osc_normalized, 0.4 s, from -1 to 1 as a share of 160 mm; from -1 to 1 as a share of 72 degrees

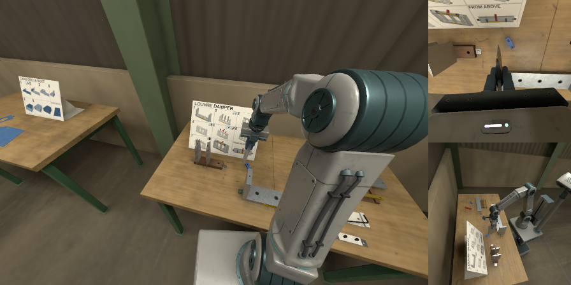R 486 8 194, 2 8 -100, -15 -99 -8, 11. Base. Camera 6 153 679, 72 3 -69, 4 -100 0

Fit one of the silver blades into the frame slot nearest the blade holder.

[-0.387, -0.320, -0.082, -0.034, 0.006, -0.032, 1.00, 0.000, 0.000, 0.000]
